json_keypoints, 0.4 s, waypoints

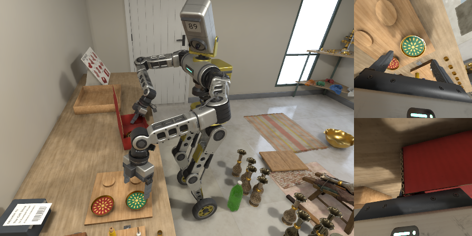R 449 -64 28, 57 1 -82, -4 100 -2, 9. L 514 504 97, 15 9 -98, -52 86 0, 99. Base. Camera 556 1011 706, -30 -80 -53, -94 33 3
{"right": {"points": [380.0, -64.9, 126.8, 449.2, -78.8, 28.6, 448.1, -49.5, 28.1]}, "left": {"points": [496.4, 493.2, 215.1, 483.7, 554.7, 96.9, 545.2, 453.1, 97.1]}, "base": [0.0, 0.0, 0.000]}

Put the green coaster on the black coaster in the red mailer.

{"right": {"points": [377.8, -64.0, 119.2, 449.0, -78.2, 22.7, 447.9, -51.1, 21.7]}, "left": {"points": [499.4, 490.8, 163.1, 486.8, 552.7, 45.0, 548.2, 451.1, 44.9]}}
